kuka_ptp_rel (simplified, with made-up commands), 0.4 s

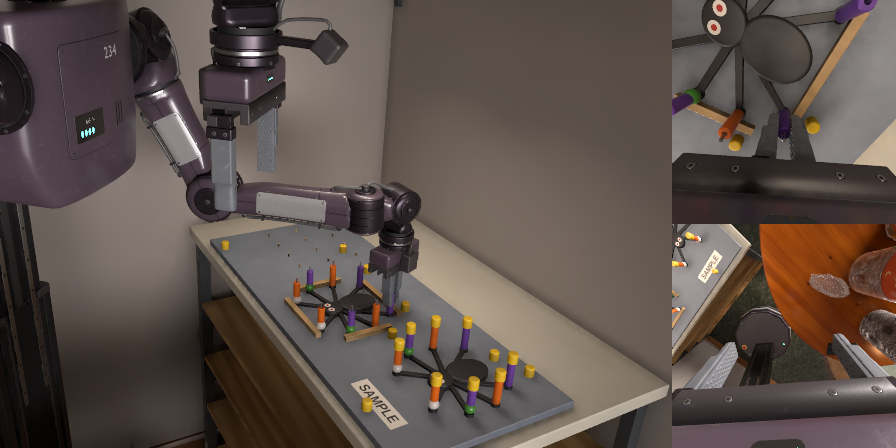R joints -24 146 43 102 -81 49 140, 454 -234 497, 0 0 -100, 0 -100 0, 110. L joints 22 4 5 70 36 -92 113, 545 329 57, 0 0 -100, 42 91 0, 12. Torso joints 842. Base. Camera 694 -865 745, -20 89 -40, 97 24 4

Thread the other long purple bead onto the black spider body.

L: GRIP(32.4)
